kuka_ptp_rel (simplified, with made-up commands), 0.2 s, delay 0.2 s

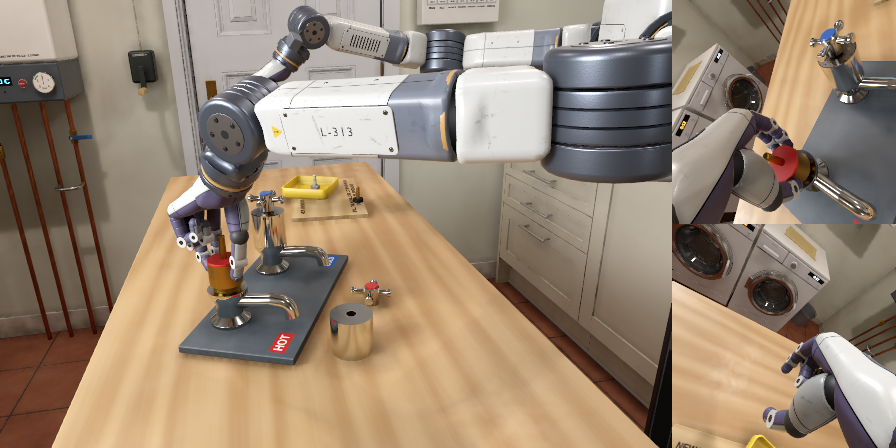R joints 87 16 -72 57 61 -68 29, 760 -75 183, 3 3 -100, 98 21 3, 30, tips 15 15 124, 15 78 125, 6 44 74, -10 40 66, -21 39 60. L joints 87 64 -91 78 103 -52 -24, 632 391 93, 0 1 -100, -84 55 0, 34, tips 16 -22 124, 24 -71 125, 6 -72 125, -10 -42 57, -22 -41 51. Torso joints 695. Base. Camera 340 941 368, 24 -91 -35, -97 -24 -4

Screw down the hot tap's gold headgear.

L: PTP_REL {A1 0.63, A2 -9.11, A3 2.30, A4 -16.81, A5 3.06, A6 -17.50, A7 -24.75}
L: GRIP(19.7)
